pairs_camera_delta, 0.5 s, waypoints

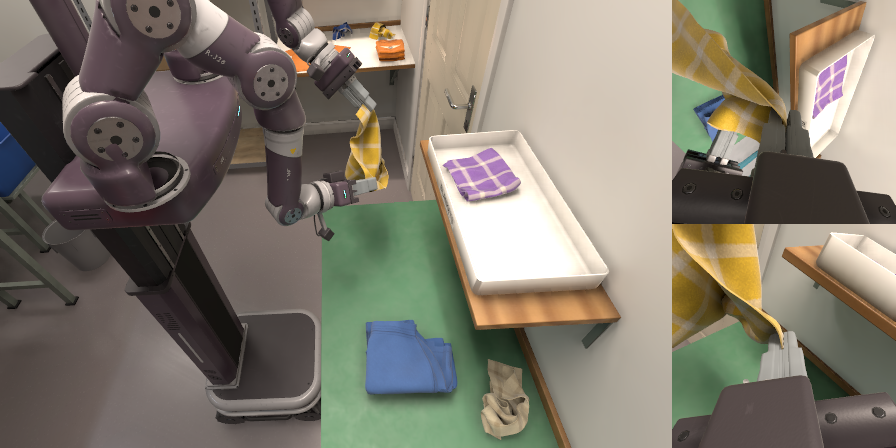R 79 -92 860, 82 -25 52, 55 7 -83, 2. L 72 -266 835, 71 66 26, 61 -38 -69, 5. Base. Camera 1653, -7 -68 -73

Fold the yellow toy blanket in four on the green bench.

R: position x=-3 y=-14 z=-58 rotation rx=-1.1 ry=+3.4 rz=+19.0 grip=-1 | L: position x=-9 y=+8 z=+16 rotation rx=+4.5 ry=+9.2 rz=+2.1 grip=-5 | base forward=+0 left=+0 turn_left=+0.0
